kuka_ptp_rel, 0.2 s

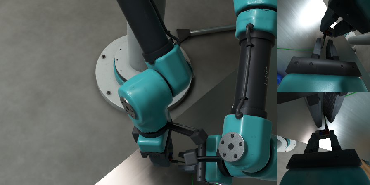R joints -17 62 81 -25 25 -41, 774 -4 54, 28 24 -93, 94 -27 22, 34. L joints -6 77 34 22 80 87, 797 50 58, -21 -65 -73, -98 14 16, 18. Camera 1032 -71 769, -51 2 -86, 4 100 0

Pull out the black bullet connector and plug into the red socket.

R: PTP_REL {A1 -0.29, A2 0.43, A3 -0.55, A4 -1.97, A5 1.52, A6 7.63}
R: GRIP(0.5)
L: PTP_REL {A1 0.99, A2 -1.11, A3 -1.68, A4 -0.39, A5 2.98, A6 0.18}
L: GRIP(58.1)
